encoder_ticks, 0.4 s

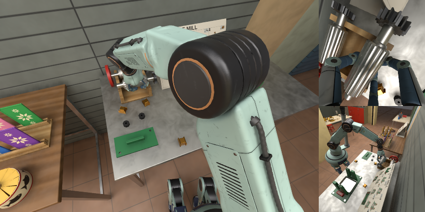R joints -34 30 80 -30 49 -142, 554 292 92, 36 -9 -93, -91 -23 -33, 39, tips 0 -38 146, 14 18 143, -15 17 143. Torso joints 115. Base. Camera 64 207 593, 57 -3 -82, -5 -100 0
1659,2384,2957,1705,2603,432,39,0,-38,146,14,18,143,-15,17,143,115,0,0,2048

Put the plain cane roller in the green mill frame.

1668,2342,2958,1691,2695,586,24,0,-6,133,-3,-2,129,4,-2,128,115,0,0,2048
